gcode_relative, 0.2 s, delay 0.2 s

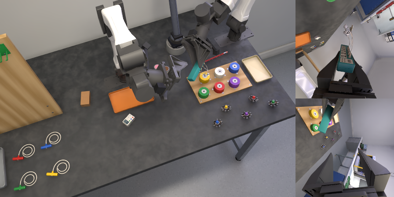R 326 -154 1100, 19 88 -43, -1 44 90, 75. L 253 -30 973, 67 -69 -27, 65 38 66, 29. Camera 802 -421 1863, -48 14 -87, 38 92 -6

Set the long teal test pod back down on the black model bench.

T1 G91 G1 X0.0 Y0.1 Z0.0
T2 G91 G1 X-5.1 Y-2.5 Z4.3 A-10.7 B7.9 C2.4 S19.1
